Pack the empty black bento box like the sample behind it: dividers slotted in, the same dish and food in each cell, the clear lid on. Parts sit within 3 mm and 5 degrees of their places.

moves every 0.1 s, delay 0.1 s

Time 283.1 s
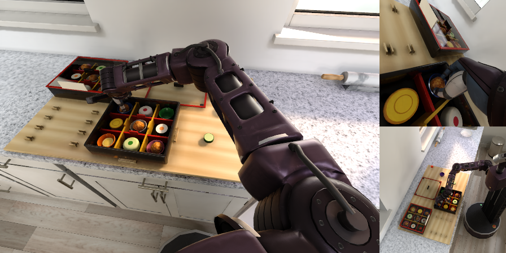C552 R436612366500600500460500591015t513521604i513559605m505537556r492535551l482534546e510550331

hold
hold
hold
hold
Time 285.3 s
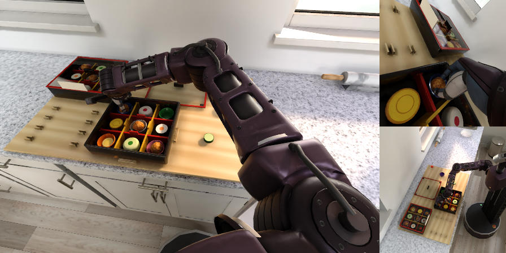C552 R435613365500600500460500592015t512521604i512559605m505537557r492535551l482534546e509549331

Rt502504500
hold
hold
Rt502505499i501494499
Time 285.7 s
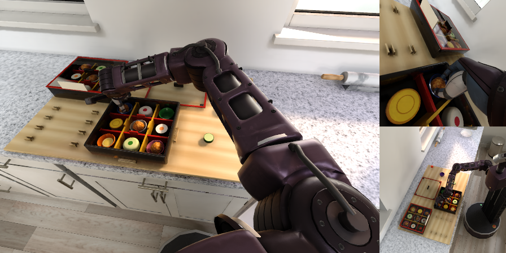C552 R435613365500600500460500592014t512521604i512559605m505537557r492535551l482534546e509549331

Rt502506499i501493499m500500499r500500499l500500499
R500499498i501492499
Rt502507499i501492498m500501498r500500498
R500498499r500501498l500500499
R499498499
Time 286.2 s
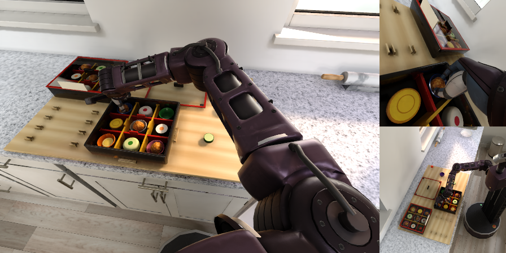C552 R435612365500600500460500591014t513521604i512558605m505537555r492535549l482534545e509549331

hold
Rt500505499i500496499
Rm500499501r500499501
Rl500500501
